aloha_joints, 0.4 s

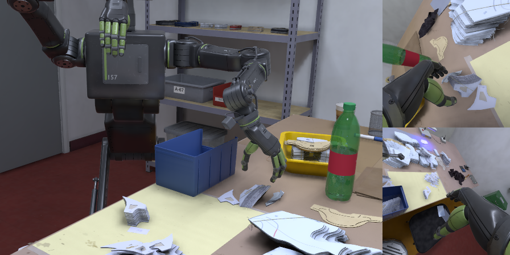R joints 130 15 -87 96 -87 93 -99, 426 18 400, 0 0 -100, 100 0 0, 96, tips 15 -12 123, 21 106 124, 4 106 125, -13 107 122, -28 104 102. L joints 92 46 -103 70 67 -88 85, 562 408 84, -24 -7 -97, -45 -87 17, 69, tips 15 -5 125, 21 -89 126, 4 -89 126, -12 -90 121, -28 -91 108. Torso joints 343. Camera 1736 142 558, -96 6 -28, 5 100 2
[1.609, 0.801, -1.794, 1.227, 1.178, -1.533, 1.484, 0.72, 0.015, -0.005, 0.125, 0.021, -0.089, 0.126, 0.004, -0.089, 0.126, -0.012, -0.090, 0.121, -0.028, -0.091, 0.108, 2.273, 0.269, -1.524, 1.678, -1.511, 1.627, -1.729, 1.00, 0.015, -0.012, 0.123, 0.021, 0.106, 0.124, 0.004, 0.106, 0.125, -0.013, 0.107, 0.122, -0.028, 0.104, 0.102, 0.343]

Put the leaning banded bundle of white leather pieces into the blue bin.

[1.532, 0.779, -1.794, 1.191, 1.149, -1.469, 1.509, 0.72, 0.015, -0.004, 0.125, 0.021, -0.089, 0.125, 0.004, -0.089, 0.126, -0.012, -0.090, 0.121, -0.028, -0.092, 0.108, 2.273, 0.269, -1.524, 1.679, -1.511, 1.627, -1.729, 1.00, 0.015, -0.012, 0.123, 0.021, 0.106, 0.124, 0.004, 0.106, 0.125, -0.013, 0.107, 0.122, -0.028, 0.104, 0.102, 0.343]
